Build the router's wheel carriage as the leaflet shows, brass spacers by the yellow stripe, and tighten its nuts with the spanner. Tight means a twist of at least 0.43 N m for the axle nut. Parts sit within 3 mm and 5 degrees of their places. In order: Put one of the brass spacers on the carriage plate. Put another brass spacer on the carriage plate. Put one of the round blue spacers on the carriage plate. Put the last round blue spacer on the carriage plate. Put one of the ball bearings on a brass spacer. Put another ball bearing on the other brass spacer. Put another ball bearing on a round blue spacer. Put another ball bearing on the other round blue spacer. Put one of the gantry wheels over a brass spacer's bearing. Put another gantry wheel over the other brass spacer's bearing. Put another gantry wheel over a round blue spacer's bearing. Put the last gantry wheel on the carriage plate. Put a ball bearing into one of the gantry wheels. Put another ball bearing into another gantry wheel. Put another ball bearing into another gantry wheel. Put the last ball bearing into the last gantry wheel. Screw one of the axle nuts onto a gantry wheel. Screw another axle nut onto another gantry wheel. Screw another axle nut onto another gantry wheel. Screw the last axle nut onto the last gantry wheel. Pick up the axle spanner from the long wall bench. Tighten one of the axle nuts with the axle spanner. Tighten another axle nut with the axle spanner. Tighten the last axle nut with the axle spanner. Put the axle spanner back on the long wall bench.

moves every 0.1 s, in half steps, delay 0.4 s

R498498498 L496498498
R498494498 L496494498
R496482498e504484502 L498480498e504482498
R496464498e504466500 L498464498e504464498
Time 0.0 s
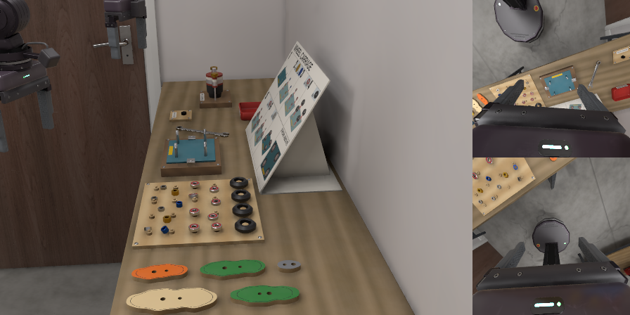C523 R402588483500600500463500407110e339479450 L434572582500600500537500593110e369493621

R496452498e502456500 L496452498e502454498
R496448500e498456502 L496448500e502454496
R496452500e500458502 L498450500e502456496
R498460498e504462502 L498458498e504458498
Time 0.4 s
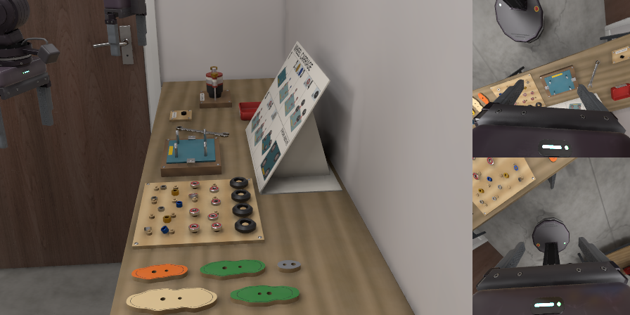C523 R402585483500600500463500407110e339478450 L434569582500600500537500593110e369492621

R498460498e504462502 L498460498e504460498
R498462498e504462502 L496460498e504460500
R496472498e510464501 L496470498e506464504
R496488498e512478501 L496486500e508478503
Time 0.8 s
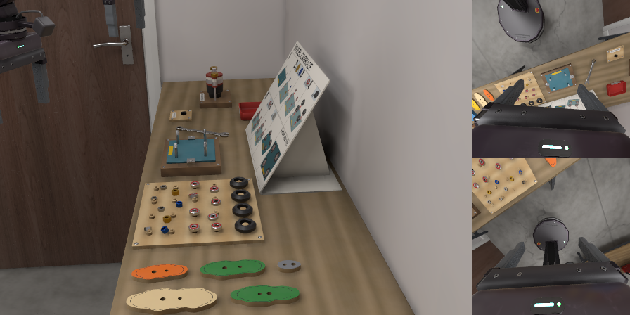C523 R402574483500600500463500407110e338468450 L434558582500600500537500593110e368482621

hold
R498498500
hold
hold
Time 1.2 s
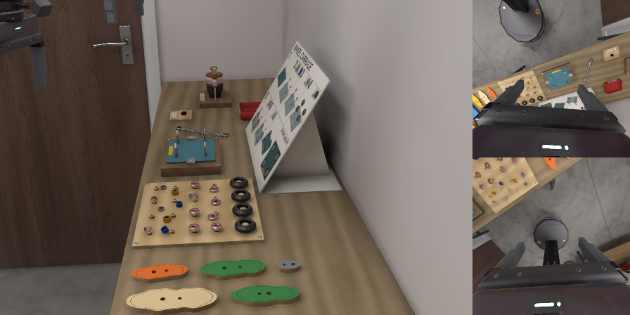C523 R402567483500600500463500407110e339459450 L434551582500600500537500593110e368473621

hold
B505497505
B514492513
B524486522
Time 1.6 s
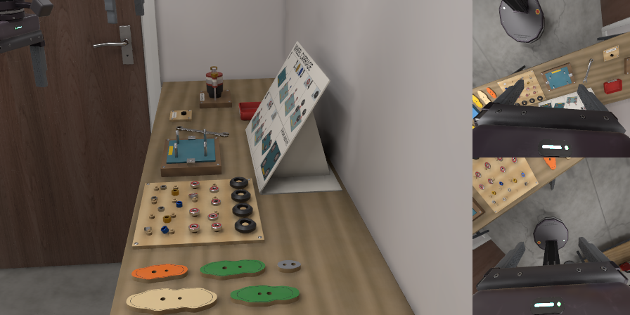C523 R403568483500600500463500407110e339458450 L434551582500600500537500593110e369473621

B533482529
B540478536
B546475541
B548474544
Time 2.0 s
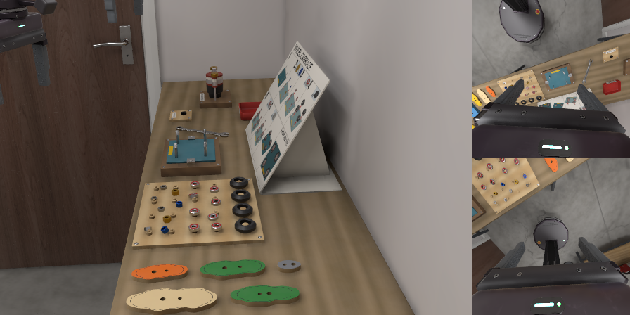C523 R405567482500600500465500406110e342458448 L434551583500600500535500594110e369473620

B549474545
R494498502 L494498502 B548475543
B545476540
B539479536
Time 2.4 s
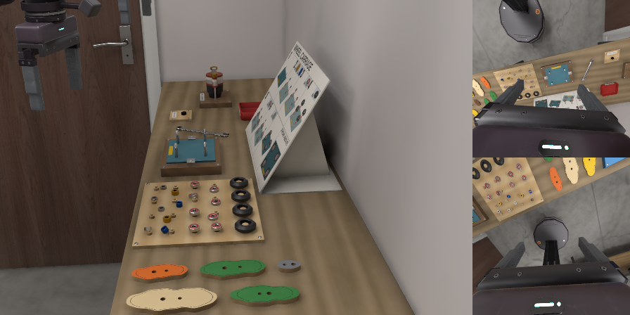C523 R425568475500600500476500403110e363459437 L442551578500600500524500597110e372472610

B532482530
B524486522
B515492514
hold
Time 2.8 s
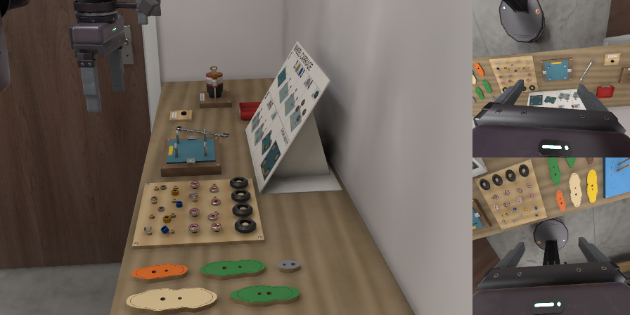C523 R446568472500600500489500401110e390458425 L450551576500600500511500599110e375473598

hold
hold
hold
hold
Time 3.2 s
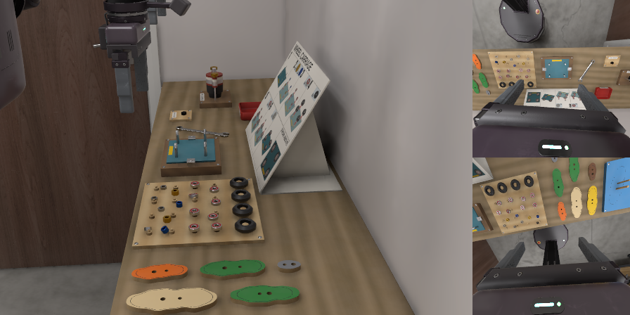C523 R455568471500600500495500400110e405458421 L453551576500600500505500600110e377473592

hold
hold
hold
hold
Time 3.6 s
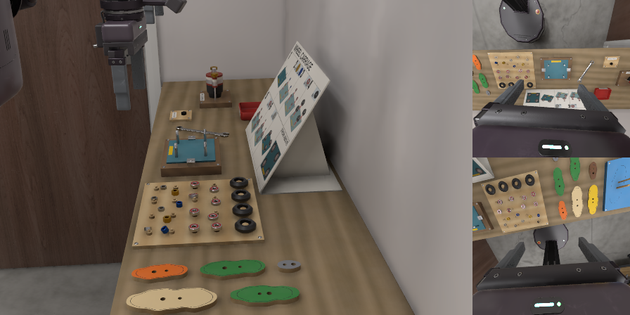C523 R454567473500600500495500400110e405458421 L451551577500600500505500600110e378473592

R494498474500512498500e508508471
R494500444500522498500e512516437
R495500424500530500500e509522421 L500498494
R494500416500534500500e504526418
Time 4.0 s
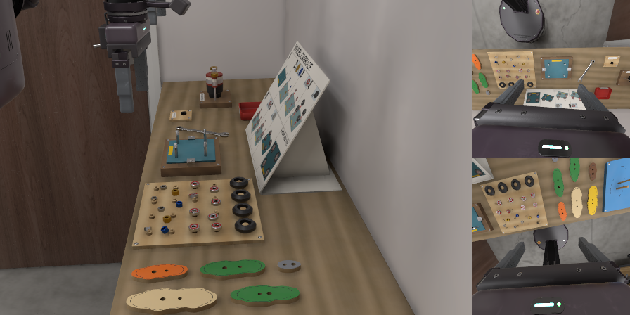C523 R455568472500600500495500400110e406458421 L453551576500600500505500600110e378473592

R494498414500534500500e498532416
R492498416500534500500e494536416
R490500418500536500500e492542418
R492498418498536500500e489546423
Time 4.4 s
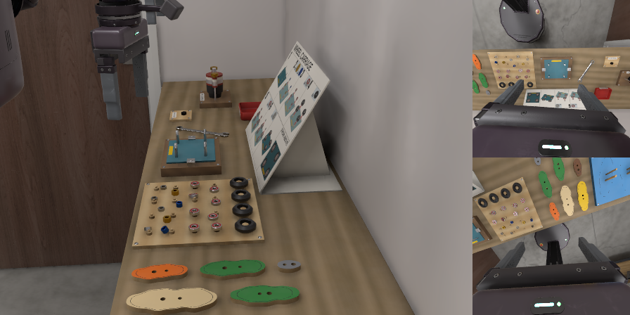C523 R454568460500600500477500403110e407461409 L452551576500600500505500600110e378473592

R494498416498536500500e485552427
R494500414500534500500e481556431
R494500416500534500500e478554437
R495498422498532500500
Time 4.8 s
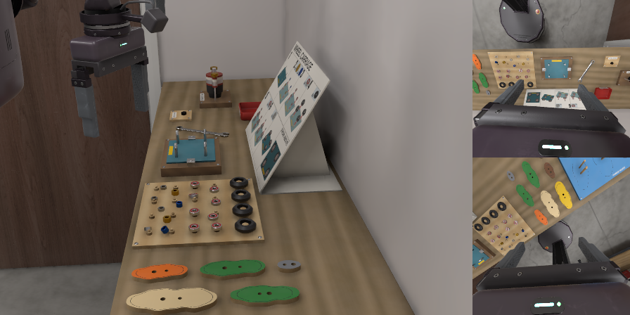C523 R453568442500600501452501412110e405469390 L452551576500600500505500600110e378473592

R496498438498526500500
R495498456498520500500
R496498478
hold
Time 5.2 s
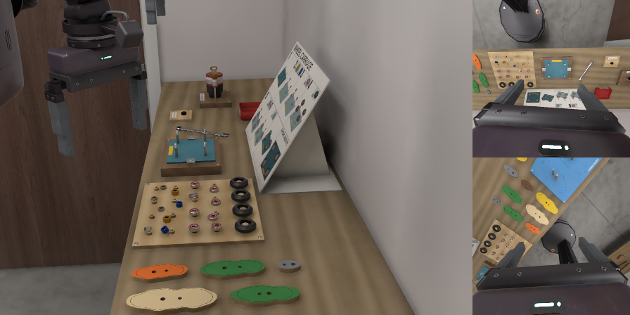C523 R452568424500600501431501428110e400482374 L453551576500600500505500600110e378473592

hold
hold
hold
R496498498
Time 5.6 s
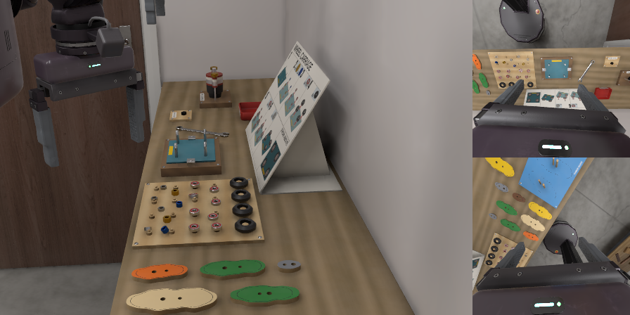C523 R452567416500600500423500436110e395486368 L452551576500600500505500600110e378473592

hold
R496498498
hold
hold
hold
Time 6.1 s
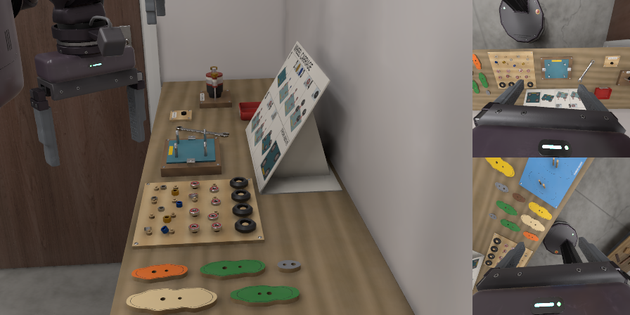C523 R452567416500600500423500436110e395486369 L453551576500600500505500600110e378473592

L498500500
L496502504498498498500
L497508510496496498500
L495512514494496496500
L495518518492496495500
L495524518488494495500
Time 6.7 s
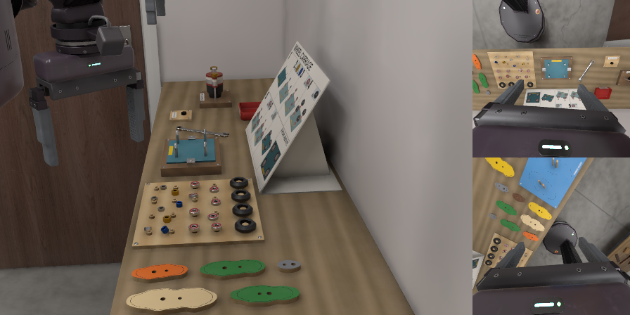C523 R452567416500600500423500436110e395486369 L453551576500600500505500600110e378473592

L495532518486494495500e488544535
L497540516486494495500e489554541
L499548510484494495500e491560541
L500554500482496495500e495566538
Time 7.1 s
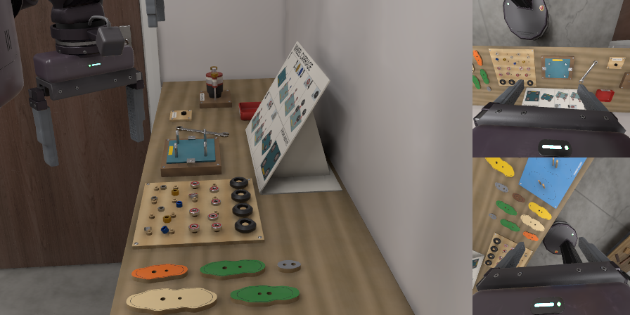C523 R452567416500600500423500436110e395486369 L452555580503600494502506600110e376477596

L501562490482500495500e501574538
L504568478482504495500e509580537
L507572463482506497500e520582535
L510572447484510497500e532584528
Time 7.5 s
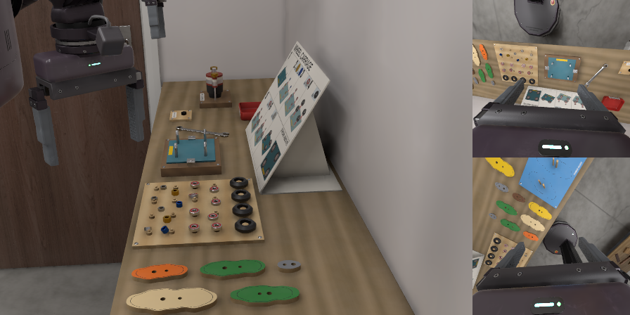C523 R452567416500600500423500436110e395486369 L452565582507598481498519598110e372488604

L513572433484516499500e542586525
L513570421486520499500e553580516
L512566413490522499500e563574510
L512560407494528496500
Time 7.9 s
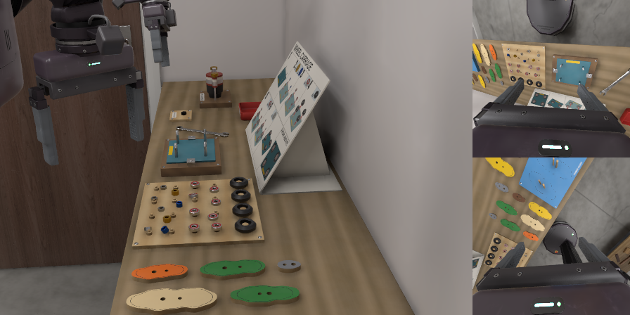C523 R452567416500600500423500436110e395486369 L454580577509594467502533594110e374505612

L507552405498530496500
L502548408502532498500e581550488
Re504498504 L500542414506534496500e587528480
L501536424510536493500e590514474
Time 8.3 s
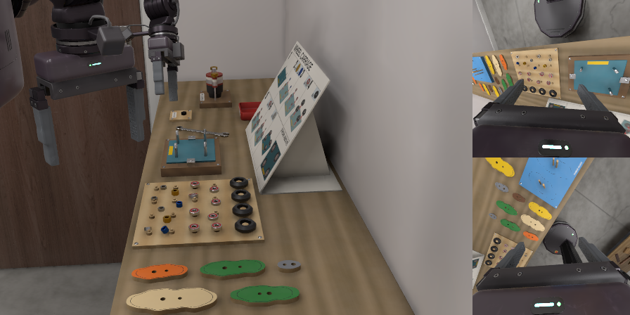C523 R452567416500600500423500436110e395486369 L458596559503590457517542589110e384522616

L496534436514536493500e584504470
L494532448515534491500e580496466
L497528462517532491500e572486465
L496524476519532491500e568478463
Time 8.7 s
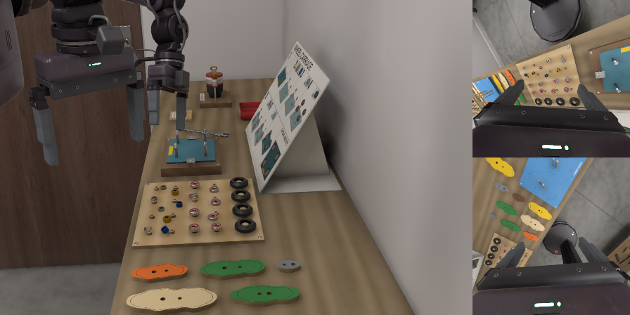C523 R452567416500600500423500436110e395486369 L459606540495591460540539583110e402532613

L499520488521530488500e560478464
L504516496521526488500e552474464
Re504496502 L504512504519522491500e544472465
L507510510517518491500e534476470
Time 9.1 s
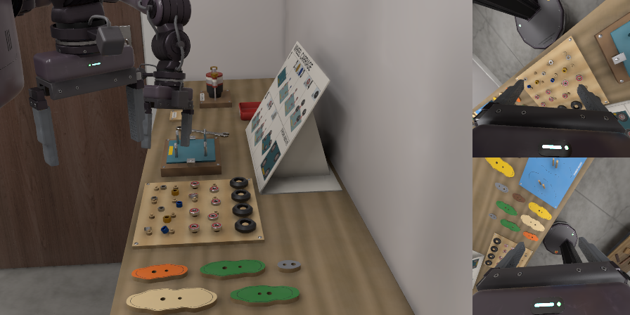C523 R452567416500600500423500436110e395486369 L459613529492596473563526573110e419531606

L507506512516516493500e530478470
L507504512514512493500e523478478
L505502510510508495500e519484479
L502500506508506497500e513490487
